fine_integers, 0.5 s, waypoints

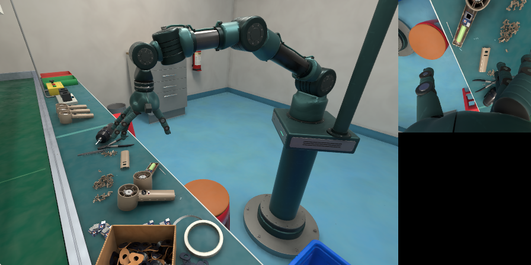R 693 410 128, 7 5 -100, 88 47 8, 126, tips 0 -76 144, 35 102 129, 12 74 147, -12 74 147, -35 102 129. Camera 438 993 446, 11 -88 -46, -99 -13 1
69337,40973,12766,16000,26629,1148,12610,0,-7605,14446,3454,10225,12883,1151,7365,14673,-1152,7365,14673,-3455,10225,12883

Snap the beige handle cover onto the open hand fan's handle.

74657,39960,5383,16678,26083,1191,12610,0,-7570,14461,3454,10223,12887,1151,7361,14675,-1151,7361,14675,-3454,10223,12887
